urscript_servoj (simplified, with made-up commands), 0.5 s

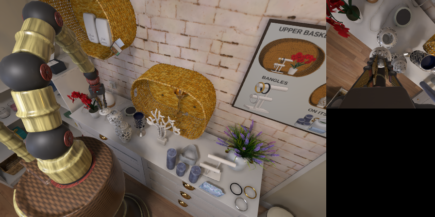R joints -34 23 34 95 0 26 -6, 473 301 328, 1 1 -100, 64 -77 0, 19. Torso joints 537. Base. Camera -52 -469 1113, 63 33 -70, 46 -89 0
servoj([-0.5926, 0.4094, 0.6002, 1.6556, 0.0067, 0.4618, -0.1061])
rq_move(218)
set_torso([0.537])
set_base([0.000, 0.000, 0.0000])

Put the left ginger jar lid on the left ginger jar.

servoj([-0.5618, 0.5813, 0.5835, 1.4736, 0.0132, 0.3996, -0.1422])
rq_move(232)
